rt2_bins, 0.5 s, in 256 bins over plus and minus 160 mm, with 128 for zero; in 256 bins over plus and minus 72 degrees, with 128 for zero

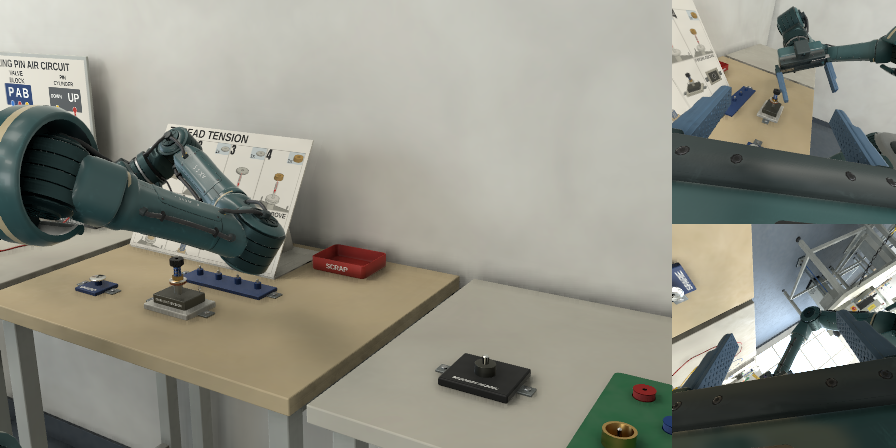R 373 -24 187, -38 75 -54, -90 -15 42, 110. L 456 165 242, -3 -100 -7, -100 2 6, 110. Base. Camera -757 -913 574, 90 33 -29, 34 -94 -1

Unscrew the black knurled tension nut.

0 152 69 93 74 106 132 0 128 128 128 128 128 128 0 128 128 128
